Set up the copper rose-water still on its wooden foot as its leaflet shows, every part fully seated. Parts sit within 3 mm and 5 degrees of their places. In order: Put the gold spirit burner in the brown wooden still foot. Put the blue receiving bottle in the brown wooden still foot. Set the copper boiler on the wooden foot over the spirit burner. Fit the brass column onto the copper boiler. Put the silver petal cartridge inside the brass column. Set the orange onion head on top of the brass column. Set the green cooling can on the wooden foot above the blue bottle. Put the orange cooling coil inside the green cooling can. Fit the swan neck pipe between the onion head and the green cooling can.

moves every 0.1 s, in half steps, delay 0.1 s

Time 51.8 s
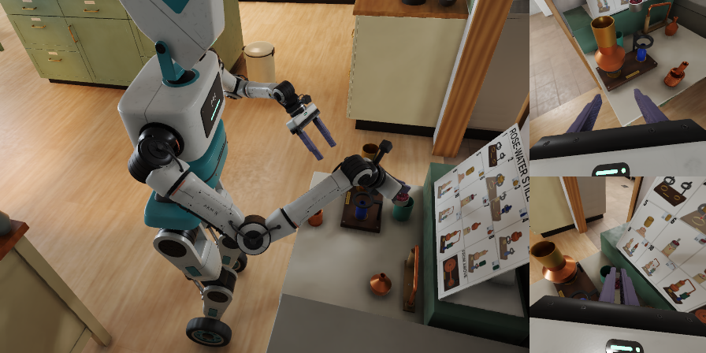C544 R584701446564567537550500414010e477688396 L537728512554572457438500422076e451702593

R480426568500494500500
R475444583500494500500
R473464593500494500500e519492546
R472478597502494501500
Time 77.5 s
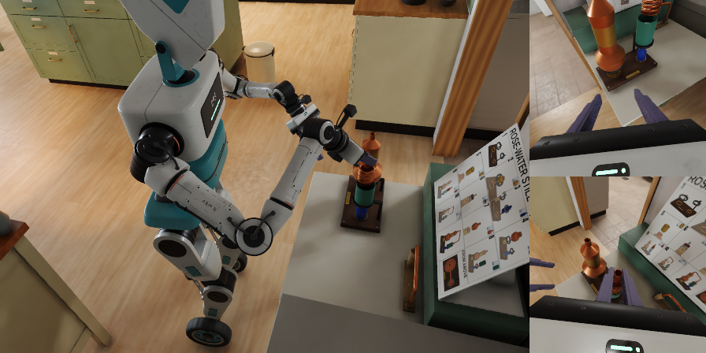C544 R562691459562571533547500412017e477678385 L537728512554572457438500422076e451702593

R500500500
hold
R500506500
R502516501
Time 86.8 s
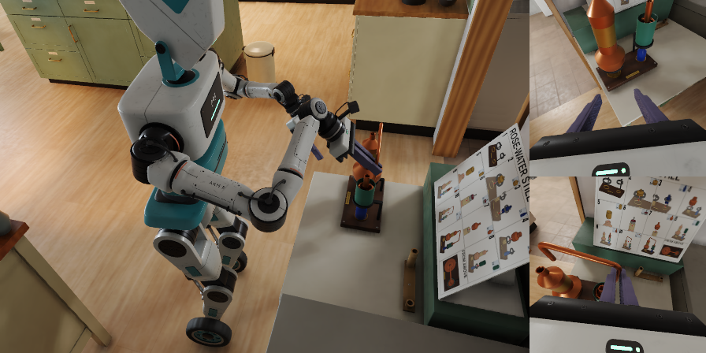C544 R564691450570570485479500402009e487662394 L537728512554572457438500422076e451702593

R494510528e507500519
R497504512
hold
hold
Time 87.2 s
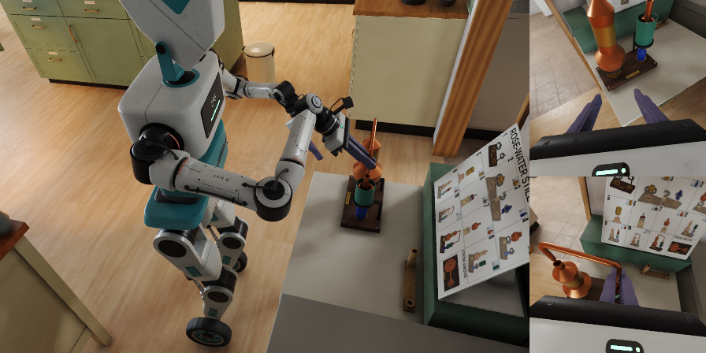C544 R562694457569571485479500402009e489660398 L537728512554572457438500422076e451702593

R500510500
R498520499
R498522499
R499522502
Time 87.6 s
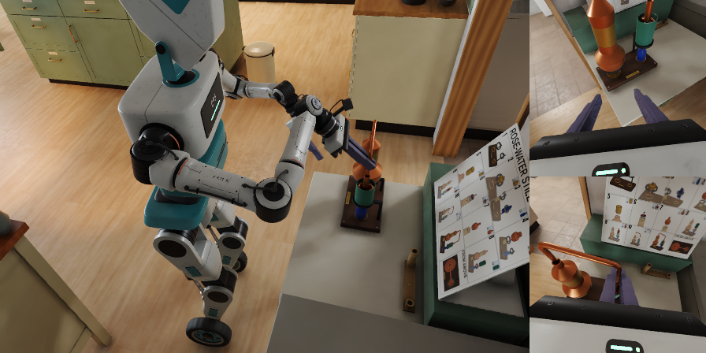C544 R562696457569570485479500402009e489662398 L537728512554572457438500422076e451702593

R500522500
R500520500
R500512500
hold
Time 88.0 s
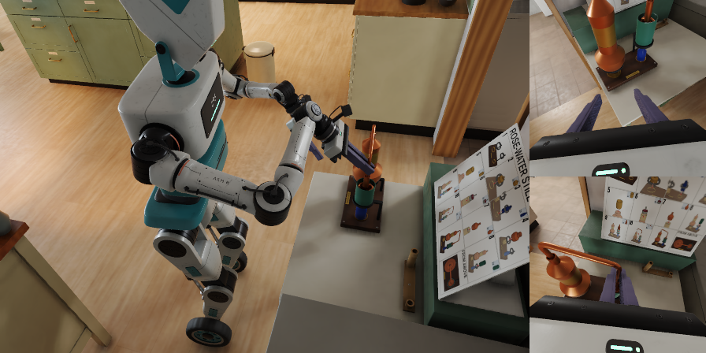C544 R562700457569570485479500402009e488664398 L537728512554572457438500422076e451702593

hold
R500500500499500502523
hold
hold
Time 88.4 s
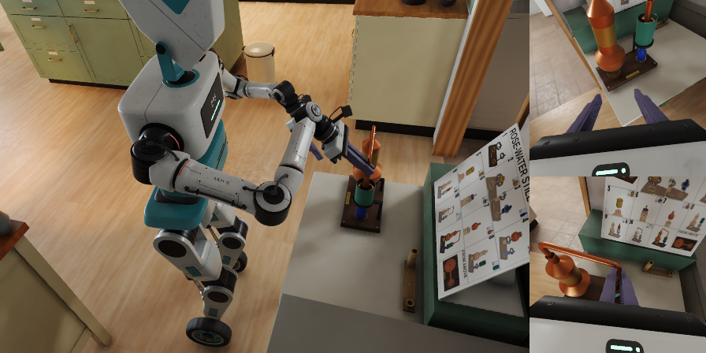C544 R562701457569571485479499402009e488664398 L537728512554572457438500422076e451702593

hold
hold
hold
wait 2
R486486502e501480492
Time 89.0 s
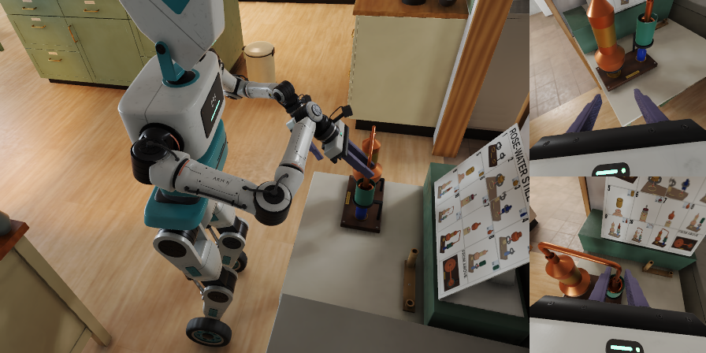C544 R562701457569571485479499402032e488664398 L537728512554572457438500422076e451702593

R469470506e504464491
R456464509e504462491
R449470510e504458491
R445482506500500500500e501460487
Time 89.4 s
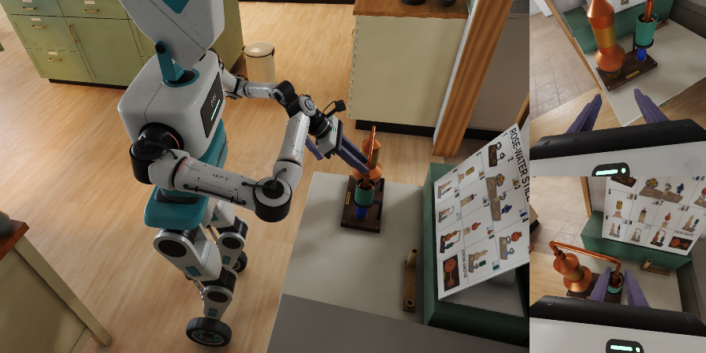C544 R555695459569571485480500402032e489656396 L537728512554572457438500422076e451702593

R445496495e498466486
R458504466e486482463
R476506436e473498439
R487508413e459502422
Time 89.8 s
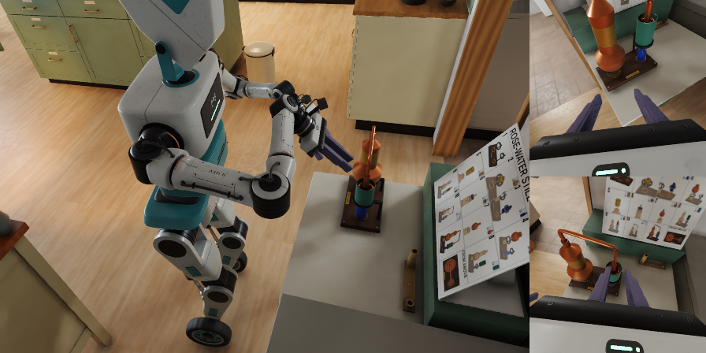C544 R545694454570570485480500402032e486651388 L537728513554572457438500422076e451702593

R488508400e445500409 Le497506497
R489510394
R489510394
R485508401
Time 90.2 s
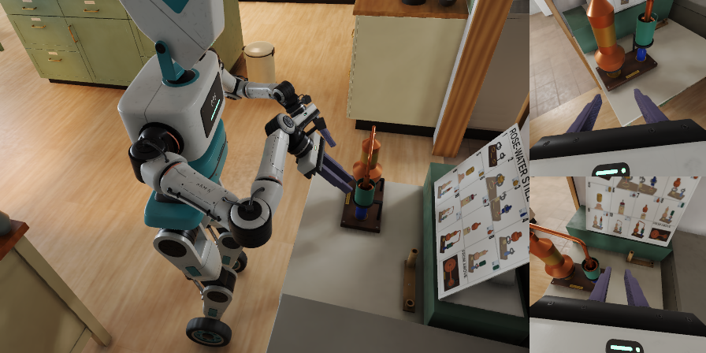C544 R542695435570570486480500402032e476652373 L537728512554572457438500422076e450703593

R483508411
R484508433
R487506457
R492504479
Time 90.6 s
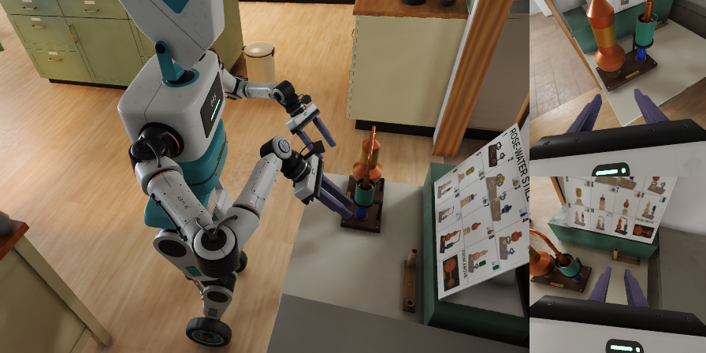C544 R539697416569571486480500402032e460652358 L537728512554572457437500422076e450703593

hold
hold
hold
hold
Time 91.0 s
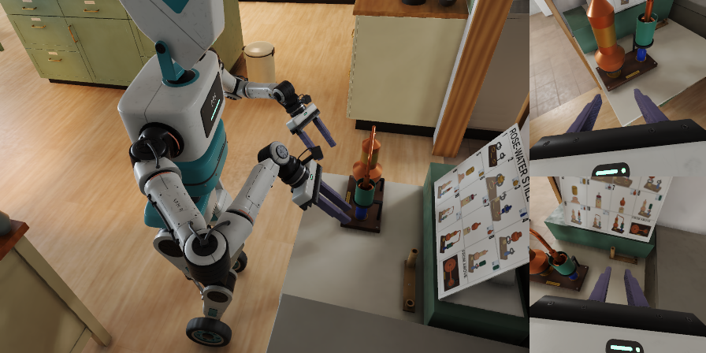C544 R538698414569571485480500402032e457653356 L537728512554572457438500422076e450703593

hold
hold
hold
hold
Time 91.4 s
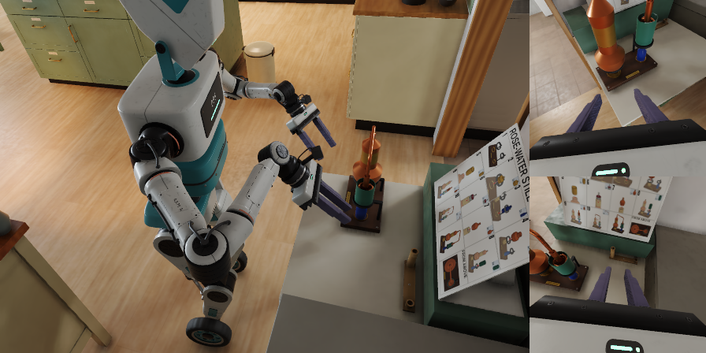C544 R538698414569571485480500402032e457653357 L537728512554572457438500422076e450703592

hold
hold
hold
hold
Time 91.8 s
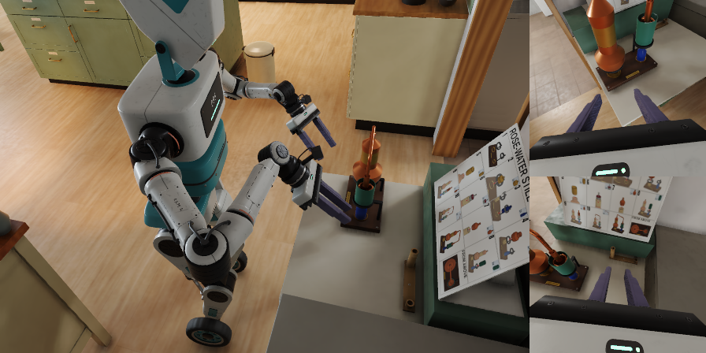C544 R538698414569571485480500402032e457653357 L537728512554572457438500422076e450703592

done
